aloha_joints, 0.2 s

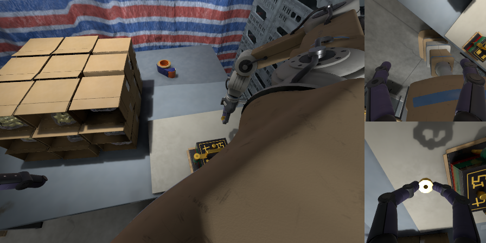R joints 58 89 -101 109 -49 -14 -18, 190 -517 170, 0 -1 -100, -54 84 -1, 20, tips 0 -18 146, 0 19 146. L joints 133 18 -84 120 -84 45 -73, 253 128 548, 0 0 -100, 0 -100 0, 126, tips 0 75 146, 0 -74 147. Torso joints 667. Base. Head -48 56. Camera 62 -56 774, 37 -41 -83, -74 -67 0
[2.328, 0.315, -1.463, 2.095, -1.462, 0.789, -1.275, 1.00, 0.000, 0.075, 0.146, 0.000, -0.074, 0.147, 1.013, 1.549, -1.755, 1.901, -0.854, -0.244, -0.307, 0.16, 0.000, -0.018, 0.146, 0.000, 0.019, 0.146, 0.667, 0.000, 0.000, 0.000, -0.839, 0.977]

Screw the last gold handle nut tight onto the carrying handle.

[2.328, 0.315, -1.464, 2.094, -1.462, 0.787, -1.276, 1.00, 0.000, 0.075, 0.146, 0.000, -0.074, 0.147, 0.919, 1.624, -1.818, 2.123, -0.734, -0.403, -0.429, 0.04, 0.000, -0.001, 0.139, 0.000, -0.005, 0.136, 0.667, 0.000, 0.000, 0.000, -0.838, 0.977]
